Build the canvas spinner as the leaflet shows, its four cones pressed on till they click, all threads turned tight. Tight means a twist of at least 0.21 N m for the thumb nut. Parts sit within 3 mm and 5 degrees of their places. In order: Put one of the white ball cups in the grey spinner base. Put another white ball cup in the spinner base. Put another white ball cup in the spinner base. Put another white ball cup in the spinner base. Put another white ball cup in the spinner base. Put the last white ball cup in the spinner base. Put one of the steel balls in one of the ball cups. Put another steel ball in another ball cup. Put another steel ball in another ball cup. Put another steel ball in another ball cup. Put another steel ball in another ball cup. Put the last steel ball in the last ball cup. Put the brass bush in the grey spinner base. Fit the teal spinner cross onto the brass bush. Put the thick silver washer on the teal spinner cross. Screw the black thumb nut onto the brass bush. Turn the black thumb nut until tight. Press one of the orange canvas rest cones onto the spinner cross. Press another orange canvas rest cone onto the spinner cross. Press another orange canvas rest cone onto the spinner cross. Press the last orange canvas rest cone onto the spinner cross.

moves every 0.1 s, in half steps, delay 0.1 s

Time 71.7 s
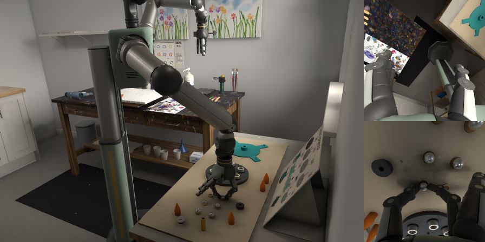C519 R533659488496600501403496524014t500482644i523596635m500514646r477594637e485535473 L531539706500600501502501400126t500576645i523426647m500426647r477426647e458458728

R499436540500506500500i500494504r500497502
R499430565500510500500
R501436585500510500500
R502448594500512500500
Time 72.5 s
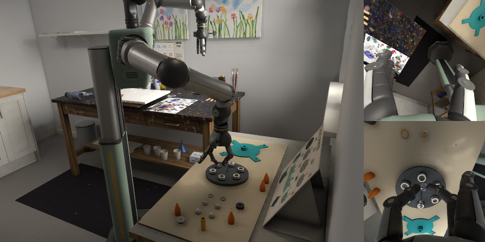C519 R535637521497600501408497538014t500482644i523585643m500514646r477586642e490530475 L531539706499600501502501400126t500576645i523426647m500426647r477426647e458458728

R500514608500512500500
R498530603500512502500
R500548579500510500500
R500560557500508500500
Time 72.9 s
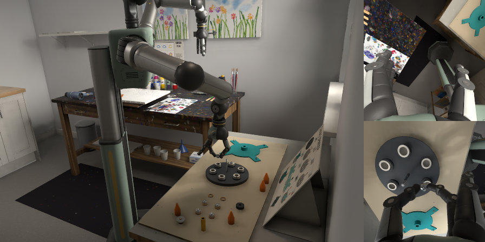C519 R535641544496600502411496546014t500482644i523585643m500514646r477586642e504536487 L531539706500600501502501400126t500576645i523426647m500426647r477426647e458458728

R499556530
R498542512t500507498i500503498m500489496r500502499e499518506
R497522504t500502499i500501499m500496499r500501500e495504495
R497508504500500498500t500499500i500501500m500501500
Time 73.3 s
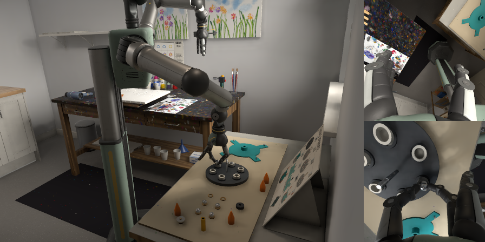C519 R535652549496600502413496549014t500482644i523584643m500514646r477587641e509543494 L531539706500600501502501400126t500576645i523426647m500426647r477426647e458458728

hold
Rt500499500i500502499
Rt500499500m500501500r500501500
Rt500497500i500504498m500504500r500504498
